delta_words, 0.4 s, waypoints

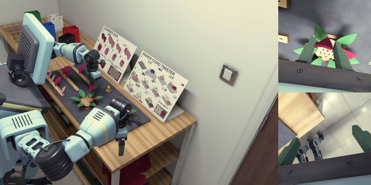R -19 854 739, 0 100 0, 25 0 -97, 110. L -209 947 1281, 1 100 2, 63 1 -78, 38. Base. Camera 1062, 5 61 79, 100 -9 0

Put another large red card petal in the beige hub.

R right 0 L right 7 down 20 near 26 tipaway 0 close 1 B500500500
